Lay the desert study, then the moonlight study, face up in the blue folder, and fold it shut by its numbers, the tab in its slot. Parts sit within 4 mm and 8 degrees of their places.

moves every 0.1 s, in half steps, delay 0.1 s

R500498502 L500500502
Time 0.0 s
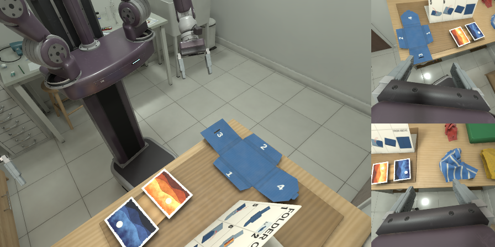C547 R367629310545573449429494430094e356525369 L501622425513574434402500480094e473514472

B499505500
B495516499
B490531497
B485544496
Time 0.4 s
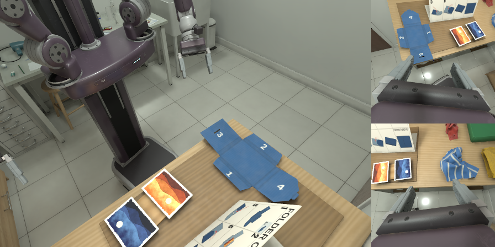C547 R368630313545574449429494430094e357525372 L502622427513574434402500480094e475514474

B483552496
L502498510 B483553496
B484549496
B487539497
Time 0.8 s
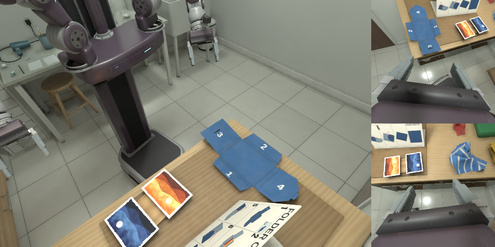C547 R375628337544573448428493431094e365525392 L511622449512574433402500481094e483514493

B492524498
hold
hold
hold
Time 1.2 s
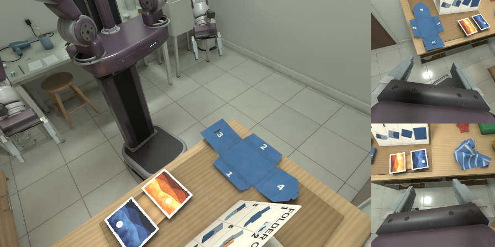C547 R378628345543573448428493431094e368526403 L514622457512574433402500482094e487514503

hold
hold
hold
hold
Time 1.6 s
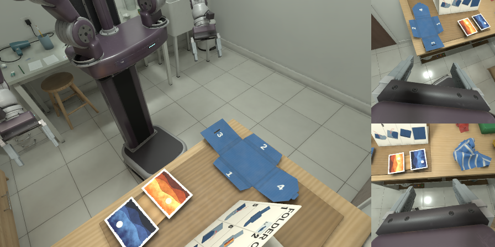C547 R377629343544573448428494431094e368525403 L514622455512574434402500482094e487514503

hold
hold
hold
L490500480500500500460
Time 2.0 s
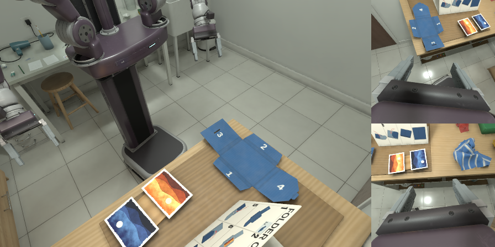C547 R377629344544573448428494431094e368525403 L514622455512574434402500482094e487514503

L479500456500500500460
L466498435500500500460
L462496423498500500472
L462498429
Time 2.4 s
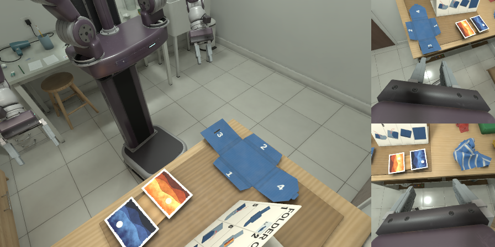C547 R377629344543573448428494431094e368525403 L509622445512574434402500482026e484514498

L473498447
L485498472
hold
L500498502
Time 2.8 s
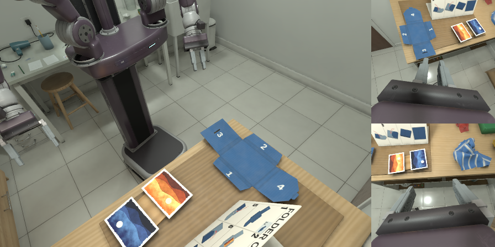C547 R377629343544573448428494431094e368525403 L504622436512574434402500482026e480515492

hold
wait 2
L502498502
L502498504
L502498504
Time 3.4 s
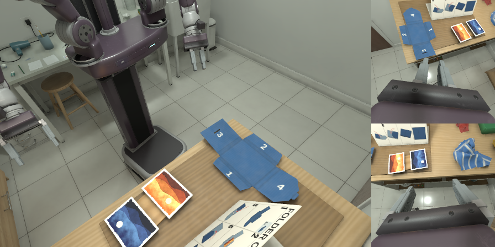C547 R377629344544573448428494431094e368525403 L504622436512574433402500482026e479515492

hold
hold
hold
L502504500504504496500
L502516494512518488500
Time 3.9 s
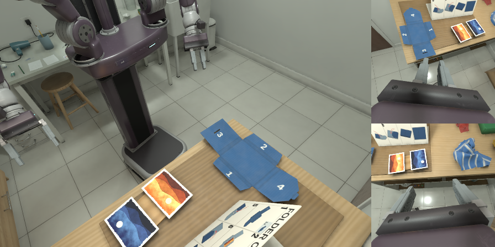C547 R377629344544573448428494431094e368525403 L504622436512574434402500482026e480515492

L502534484521534475500
L503554474529552465500e515526454
L503568468539570455500e518536436
L503580464547588447500e516546424
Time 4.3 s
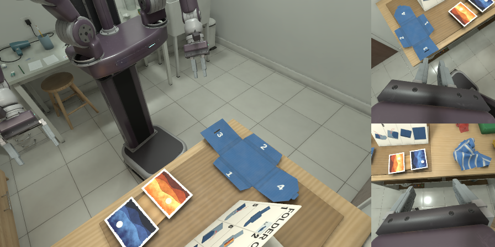C547 R377629344544573448428494431094e368525403 L505631431510582444403520513026e481519486

L501586460551600441500e502558418
L499588460553608441500
L495584460555610443500
L495574462555608447500
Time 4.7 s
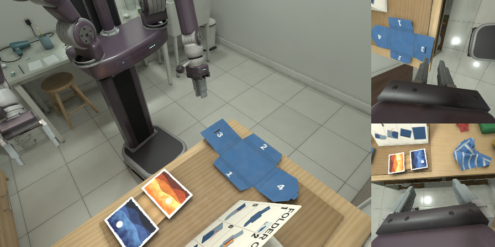C547 R378629343543574448428494431094e369526403 L505649423514594469452534581026e483530470

L493566466553602453500
L491554470547590461500
L489542476539574467500
L490528484531556475500
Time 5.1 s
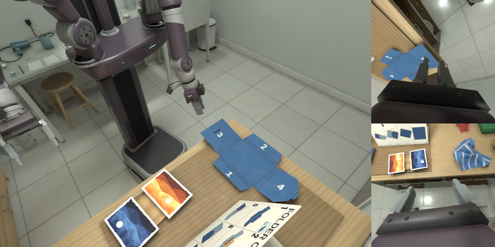C547 R377629343543574448428494431094e369526403 L503662416529595489525503597026e478544452

L494516490520536486500
L498506498508516494500
L500500502502504498500
hold
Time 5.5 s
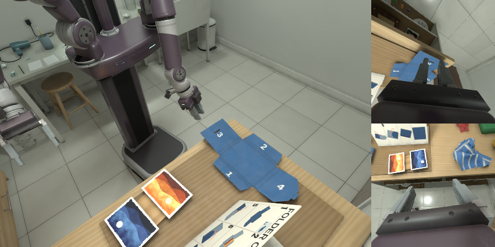C547 R377629344544573448428494431094e369526403 L502666414537593494545488588026e474550447

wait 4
L498498502
hold
hold
L496502502508510494500
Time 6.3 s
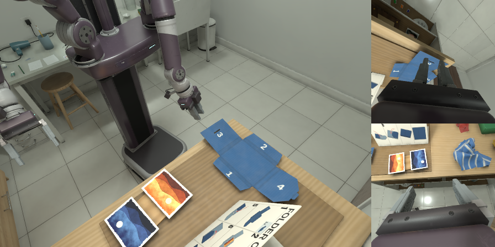C547 R377629343544573448428494431094e369526403 L502666413537593494545488589026e473549446

L492504500516518490500
L490504496520524488500
L490504494520526486500
L490506496520526486500
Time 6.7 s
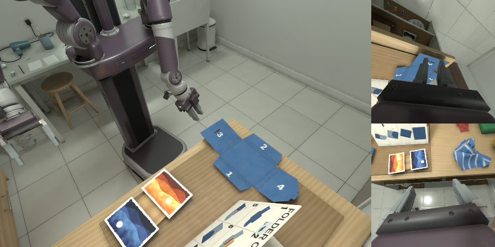C547 R377629343543573448428494431094e369526403 L501666413541591498553477582026e471552444

L490506496520526486500
L490506496522526485500
L490504494522526485500
L490504494522526487500
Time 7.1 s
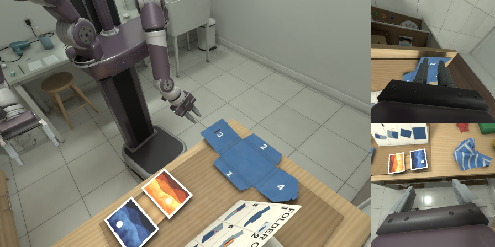C547 R377629344543573448428494431094e369526403 L499668412551586503564460565026e465556441

L490504494522526487500
L490504494520526488500
L490504494520526486500
L490504494520526486500
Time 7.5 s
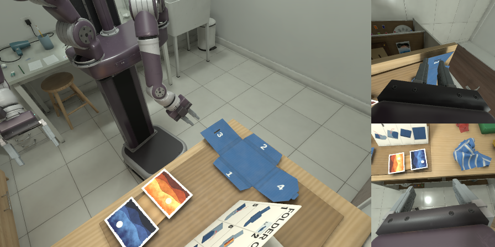C547 R377629343543573448428494431094e369526403 L497669410559580506570445545026e460561439

L490504494522526487500
L490504492522526487500
L492504492522526487500
L490506494522526487500
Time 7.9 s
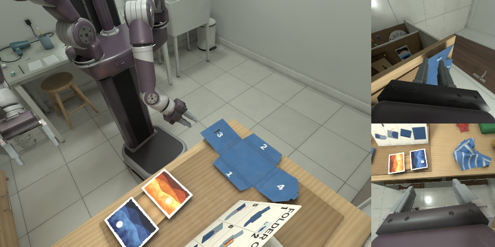C547 R377629344543573448428494431094e369526403 L494670408568573505571433522026e455567438

L490504494522526487500
L490504492522526487500
L490504492522526487500
L490504492520524490500
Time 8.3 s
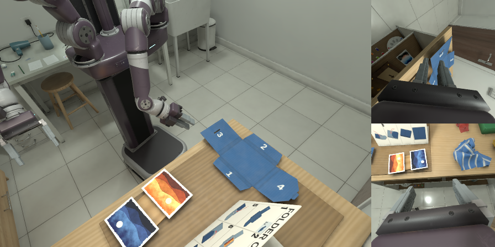C547 R377629344544573448428494431094e369526403 L492671406575566503566425497026e451572437

L492502494518520492500
L494502498510514494500
hold
hold
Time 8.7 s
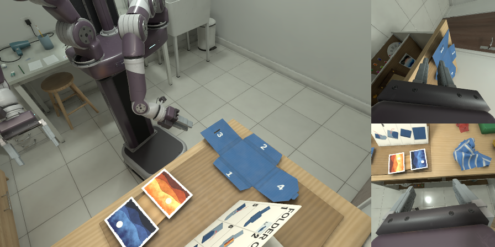C547 R377629344544573448428494431094e369526403 L491672404579561500559423478026e448576437

hold
hold
L518512502500502490500
L536528501498506480500
L546536501497508476500
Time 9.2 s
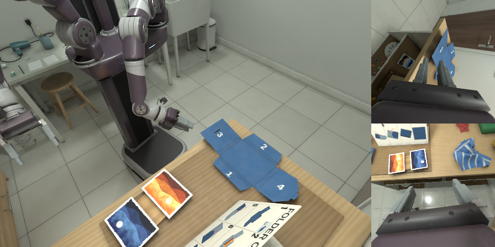C547 R377629344544573448428494431094e369526403 L493674404582557499555420477026e448578437

L546534501495508478500
L544526501498506484500
L540518499
L536512497498502496500
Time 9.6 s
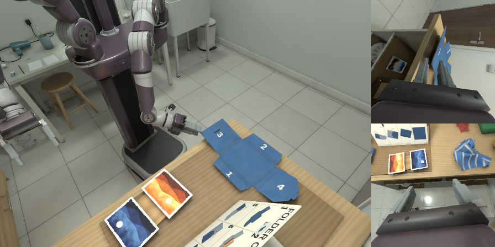C547 R377629344544573448428494431094e369526403 L502681403589546494543413476026e451592438

L534506497498502496500
L520496500500504486500
L506482500499506474500
L498478502501508468500
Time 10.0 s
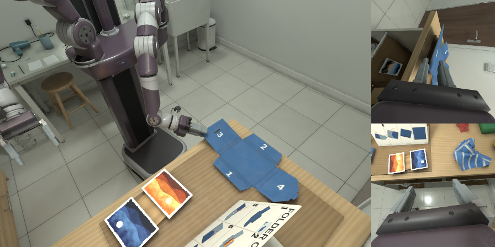C547 R378629343543573448428494431094e369526403 L508681403592539492536410476026e455596438

L496478502501508470500
L498486502500506480500
hold
hold
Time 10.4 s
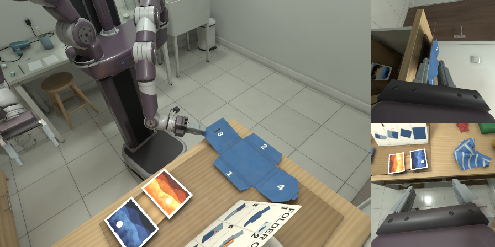C547 R377629344544573448428494431094e369526403 L507678402597523488519405474026e452603440

L500498502500500500474
hold
hold
hold
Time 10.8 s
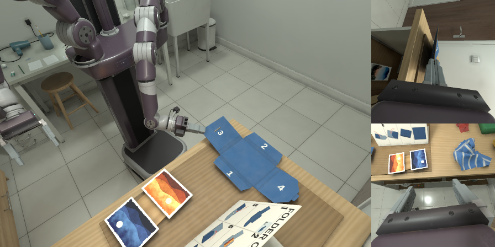C547 R377629343544573448428494431094e369526403 L507678402597523488519405474001e452603440

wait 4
L502498502
hold
hold
hold
L509500524500508500500
L517500548500518500500
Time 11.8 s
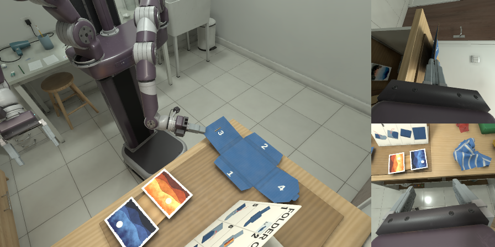C547 R377629344544573448428494431094e369526403 L507678402597523488519405474001e452603440

L524498567500526498500
L530496575500530498500
L534498579500532500500
L538498575500532500500
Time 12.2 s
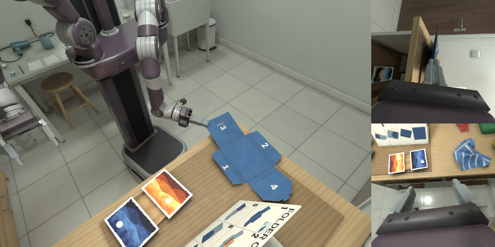C547 R377629344544573448428494431094e369526403 L512678414593522471514405471001e458597440

L540498569500532498500
L541500561500532498500
L541500555500534500500
L543500549500534500500
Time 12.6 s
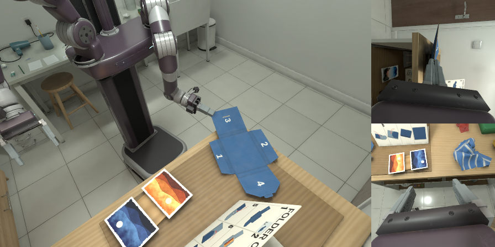C547 R377629344544573448428494431094e369526403 L520678428583523449507405468001e475598446

L545498541500534498500
L545498533500534498500
L547498527498534498500
L548498519498534498500
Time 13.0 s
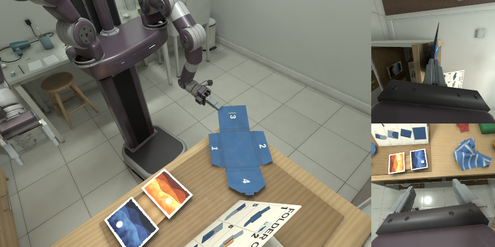C547 R378629344544573448428494431094e369526403 L529678436568523430499405468001e503599462

L548498511500534498500
L548496505502536498500
L548498499502536498500
L548498495500534498500
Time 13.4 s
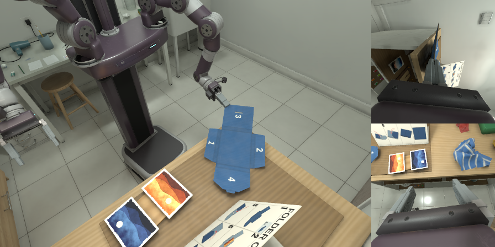C547 R378629344544573448428494431094e369526403 L538678439549522416492405470001e520598483

L548498489500534498500
L546498485502534498500
L546498481502534500500
L543498477502534500500
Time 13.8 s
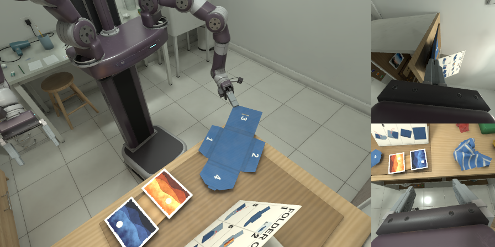C547 R378629344544573448428494431094e369526403 L547678436526522406484405473001e527597494

L541498473500534498500
L537498471500532498500
L533498471500530500500
L527496473500526500525
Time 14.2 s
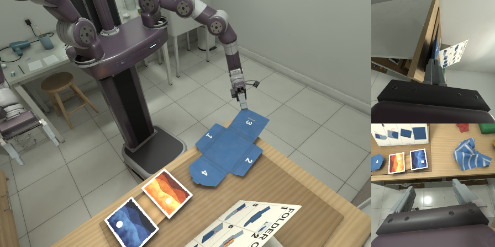C547 R378629344543573448428494431094e369526403 L556678431502522402477405478001e528603496

L516496484500516498500
hold
hold
L500500500502498500500
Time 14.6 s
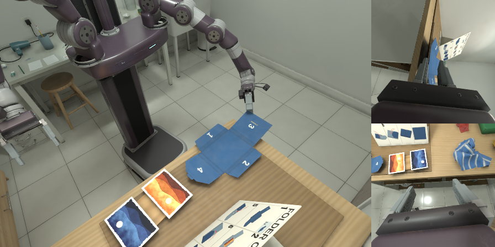C547 R378629344543573448428494431094e369526403 L560678427489522403474405481026e525611496

L502508500514496502500
L502514500526492501500
L500518504532492501500
L500516512532492501500
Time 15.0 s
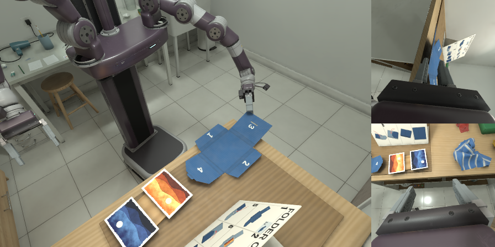C547 R378629344543573448428494431094e369526403 L560680426492531405476407472026e527606494

L503504530520496502500
L505488546510498500500
L507468554514498498500
L507450554522496497500
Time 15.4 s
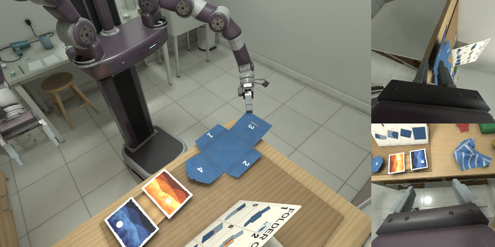C547 R378629343544573448428494431094e369526403 L561681432495545411477413457026e530596494

L505444548524496497500
L501450538522498497500
L501470522514498498500
L500488510506500500500
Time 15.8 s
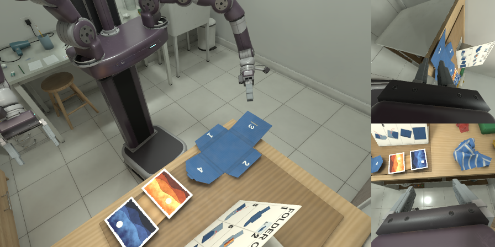C547 R378629344544573448428494431094e369526403 L562671441499559419477421443026e532576497

hold
hold
hold
B505504500
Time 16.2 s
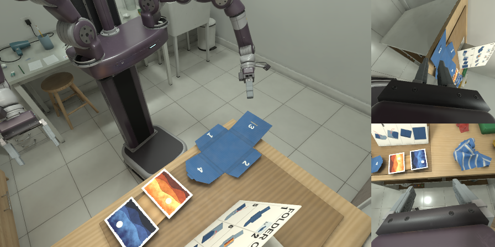C547 R378629344543573448428494431094e369526403 L563670442499561421477423441026e532574497

B515510499
B526518498
B535525498
B543531498
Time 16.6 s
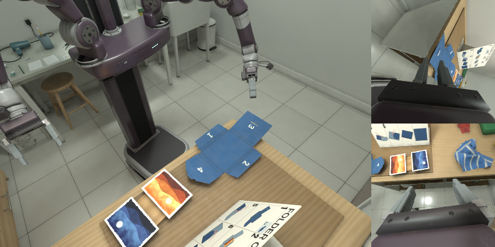C547 R382629343544573448428494431094e375526403 L568669442499561421476423441026e538574496

B549534498
B553537497
B554538497
B553537497
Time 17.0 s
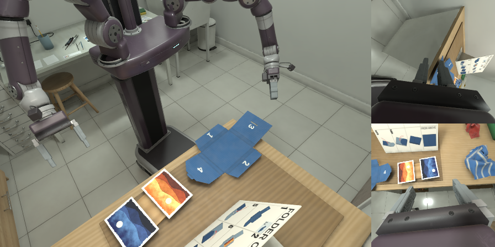C547 R407629341543573448427494432094e398526400 L593670438498561421476423441026e562574493

B550534498
B545531498
B537526498
B527519498
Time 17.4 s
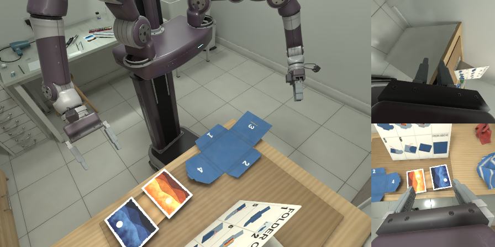C547 R432629338542574447427493432094e423526397 L618670433497561421476423441026e588574489

B517512499
hold
hold
hold
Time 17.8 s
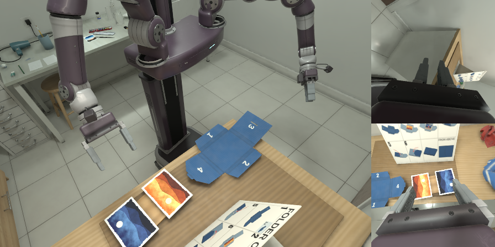C547 R441628337542574447427493432094e432526396 L628670432497561421476422442026e598573487

hold
hold
hold
hold
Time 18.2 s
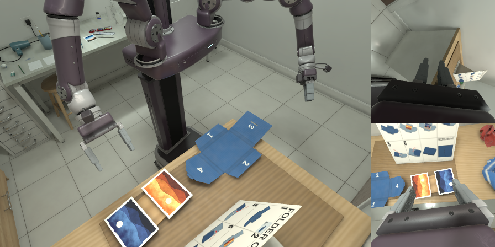C547 R440629336543573447427494432094e432526396 L627670432497561421476423441026e597574487

hold
hold
R498502504
R496512512504498504500
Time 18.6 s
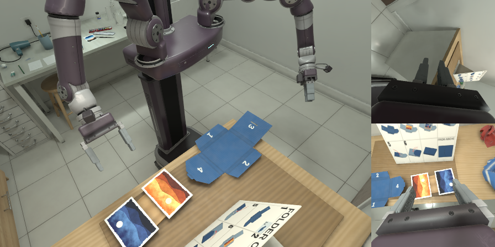C547 R440629337542573447427494432094e432526396 L627670432497561421476423442026e597574487

R489528526512492510500
R479546545518488516500
R465562561525484521500e488516492
R452574575529480529500
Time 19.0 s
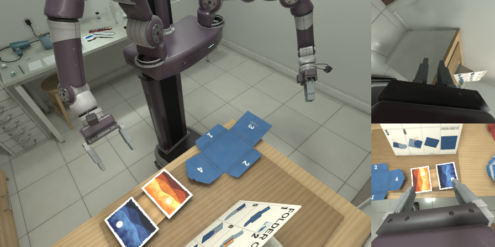C547 R438634342540580455430494428094e431527395 L627670432497561421476423441026e597574487

R438578583531476537500
R424578586529472543500
R410576580525466547500
R402568568519462550500
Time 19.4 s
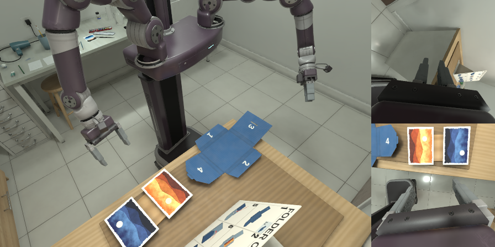C547 R426650358524594478445495417094e427532392 L627670432497561421476423442026e597574487

R401560550511460550500
R409552530503458546500
R422544510495454540500
R442536493487454534500e492546514
